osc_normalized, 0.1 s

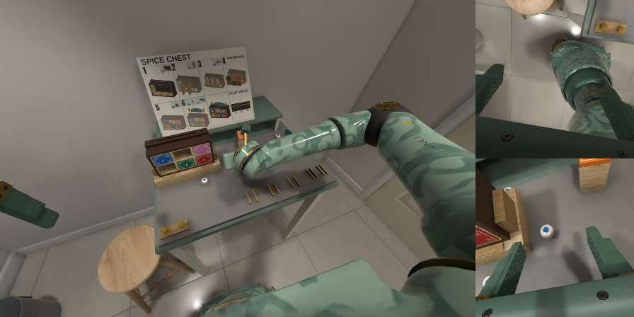R 534 -118 913, 71 3 -70, 2 -100 -3, 70. L 307 274 1125, 0 0 -100, 0 -100 0, 110. Base. Head -16 48. Camera 152 -22 1347, 64 -18 -74, -27 -96 0

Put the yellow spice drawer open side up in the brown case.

[0.010, -0.185, 0.025, 0.013, 0.125, -0.038, -0.27, 0.000, 0.000, 0.000, 0.000, 0.000, 0.000, -1.00, 0.000, 0.000, 0.000, 0.000, 0.000]
